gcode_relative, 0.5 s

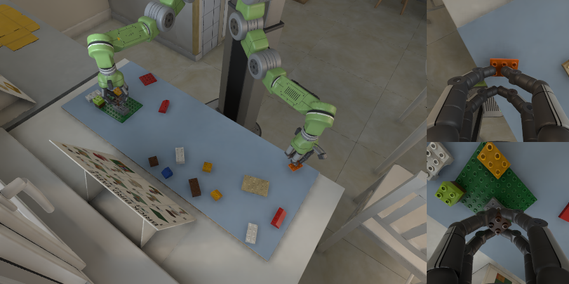R 589 22 87, 0 -1 -100, -92 39 0, 2, tips 20 -8 144, 18 11 145, -18 11 145, -18 -11 145. L 136 620 56, 0 0 -100, 100 -6 0, 7, tips 18 12 146, 18 -11 146, -18 -6 143, -18 5 144. Base. Camera 747 880 919, -36 -46 -81, -83 56 6

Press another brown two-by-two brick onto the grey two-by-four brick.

T1 G91 G1 X-0.1 Y6.2 Z-4.0 A0.0 B0.0 C0.0 S0.0
T2 G91 G1 X0.0 Y0.0 Z0.0 A0.0 B0.0 C0.0 S0.0
T2 M100 (index) 0.0 -1.0 0.0
T2 M100 (ring) 0.0 2.0 0.6
